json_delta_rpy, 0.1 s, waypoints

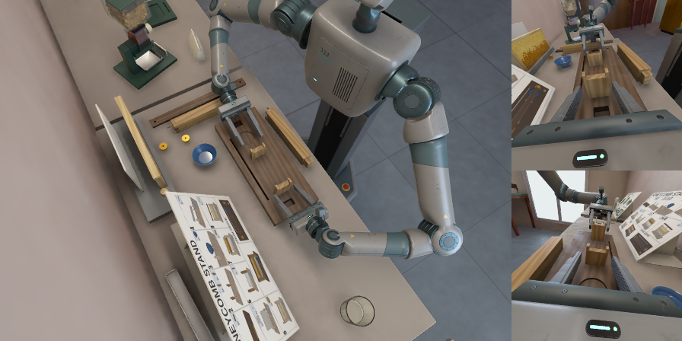R 362 -149 89, 25 93 -26, 96 -26 -1, 73. L 433 105 91, -24 -89 -40, -97 26 0, 73. Base. Camera 819 313 1178, -31 -29 -91, -70 71 1

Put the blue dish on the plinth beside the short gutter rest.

{"right": {"position": {"x": -0.2, "y": -0.3, "z": 0.1}, "rotation": {"roll": -0.1, "pitch": 0.0, "yaw": -0.1}}, "left": {"position": {"x": 4.8, "y": 19.5, "z": 14.3}, "rotation": {"roll": -0.1, "pitch": -0.1, "yaw": -0.2}}}
